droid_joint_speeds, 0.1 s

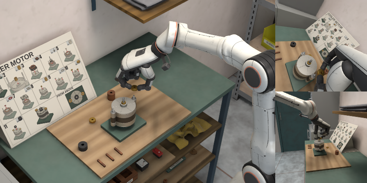R joints 18 10 102 23 54 -82, 643 -72 167, 1 1 -100, 88 47 1, 8, tips 25 46 154, 25 87 156, 9 64 89, -15 61 80, -31 60 72. Torso joints 411. Camera -165 944 1325, 46 -59 -67, -78 -63 2

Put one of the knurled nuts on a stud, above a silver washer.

[-0.02, -0.04, 0.25, 0.31, -0.32, -0.19, 1.00, 0.000, 0.000, 0.000, 0.000, 0.000, 0.000, 0.000, 0.000, 0.000, 0.000, 0.000, 0.000, 0.000, 0.000, 0.000, 0.001]
